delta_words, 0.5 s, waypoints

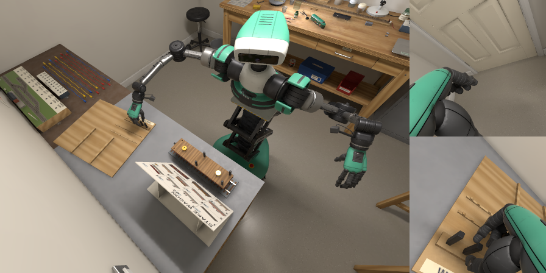R -450 933 731, 0 100 0, -48 0 -88, 11, tips 15 29 124, 15 65 126, 6 44 74, -10 40 66, -21 39 60. L 525 797 321, 0 100 1, 26 -1 97, 96, tips 15 12 123, 21 -106 124, 4 -106 125, -13 -107 122, -28 -104 102. Base. Camera 1826, -5 84 55, 100 5 0

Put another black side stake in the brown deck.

R down 5 tipaway 0 close 7t500505500i500494500m500500500r500500500l500501500 L right 0 B500500500
